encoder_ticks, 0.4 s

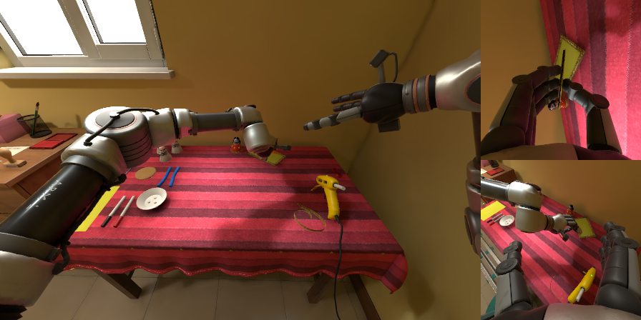R joints 65 47 -16 115 -99 88 -83, 543 -215 360, 65 57 -50, 68 -74 4, 126, tips 0 -75 145, 23 74 147, 0 74 147, -23 74 147. L joints 100 3 -102 67 -119 48 -121, 744 -116 132, 73 -30 -62, -57 24 -78, 0, tips 0 9 143, 23 -8 146, 0 -8 146, -23 -8 146. Torso joints 526. Base. Camera 138 -2 521, 80 1 -60, 1 -100 0
2782,2584,1870,3353,918,3046,1103,126,0,-75,145,23,74,147,0,74,147,-23,74,147,3187,2083,882,2815,695,2591,674,0,0,9,143,23,-8,146,0,-8,146,-23,-8,146,526,0,0,2048

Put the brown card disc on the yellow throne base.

2781,2585,1870,3353,919,3046,1102,126,0,-75,145,23,74,147,0,74,147,-23,74,147,3187,2083,882,2814,695,2590,674,0,0,2,140,23,-1,143,0,-1,142,-23,-2,143,526,-1,-15,2048
